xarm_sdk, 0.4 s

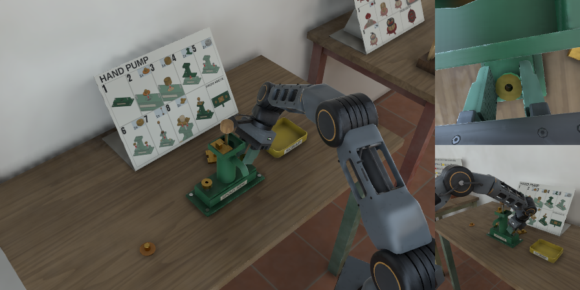R 534 -280 86, 20 50 -84, 93 -37 0, 28. Camera 161 577 1009, 34 -64 -69, -88 -47 0
arm.set_servo_cartesian([534.0, -279.9, 85.7, 180.0, -32.5, 68.5])
arm.set_gripper_position(255)

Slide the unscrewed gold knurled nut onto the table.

arm.set_servo_cartesian([532.8, -279.3, 88.7, 179.9, -32.5, 79.0])
arm.set_gripper_position(2)
